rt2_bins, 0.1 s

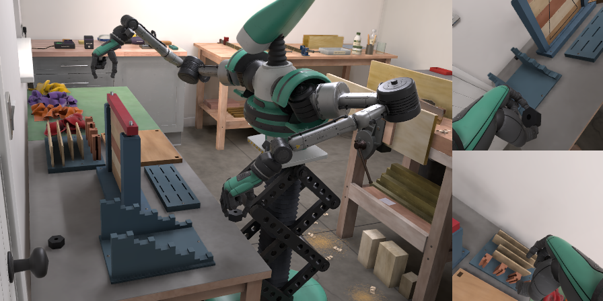R 571 -407 334, 0 2 -100, 100 1 0, 31, tips 15 15 124, 15 78 125, 7 43 74, -10 40 66, -22 39 59. L 328 373 120, -1 -1 -100, -95 31 0, 19, tips 15 -22 124, 16 -68 126, 7 -45 62, -10 -43 56, -22 -42 51. Base. Camera 793 1398 737, -36 -86 -36, -93 36 6

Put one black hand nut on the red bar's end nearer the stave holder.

0 128 128 128 128 128 128 172 128 128 128 128 128 128 128 128 128 128 128 128 128 128 128 128 128 128 128 128 128 244 128 128 128 128 128 128 128 128 128 128 128 128 128 128 128 129 127 124
